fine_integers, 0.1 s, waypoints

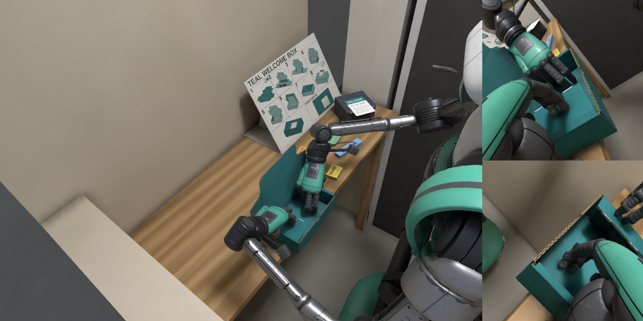R 385 -55 21, -1 -8 -100, -15 99 -7, 71, tips 15 4 124, 24 90 125, 7 90 126, -10 40 66, -22 39 60. L 399 137 74, -1 -19 -98, 6 98 -19, 65, tips 15 -6 124, 24 -86 125, 6 -87 125, -10 -40 66, -21 -39 60. Base. Camera 108 590 910, 47 -54 -70, -82 -55 -13
38462,-5511,2117,2345,-31145,1163,7063,1512,413,12436,2365,8955,12518,663,8996,12564,-996,4030,6605,-2152,3868,5954,39920,13744,7394,-936,-31210,2993,6489,1501,-633,12436,2423,-8574,12543,612,-8670,12527,-963,-4043,6606,-2137,-3920,5975,0,0,0

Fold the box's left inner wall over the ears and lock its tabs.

38151,-6127,1014,2396,-30940,1570,6906,1513,412,12436,2325,8903,12574,838,8548,12776,-1015,3983,6618,-2126,3863,5959,39994,13628,6915,-1305,-30948,4274,6533,1502,-596,12428,2354,-8533,12556,616,-8667,12539,-1044,-4035,6603,-2103,-3902,5860,-12,3,8
